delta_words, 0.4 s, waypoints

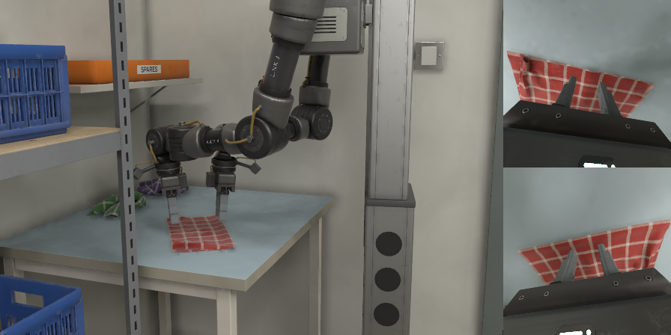R -87 408 1528, -8 100 -2, 21 0 -98, 40. L -211 407 1499, 8 100 2, -19 0 98, 40. Base. Camera 1236, 0 18 98, 100 1 0

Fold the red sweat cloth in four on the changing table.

R down 34 near 5 cw 1 L right 2 down 35 near 1 tipaway 0
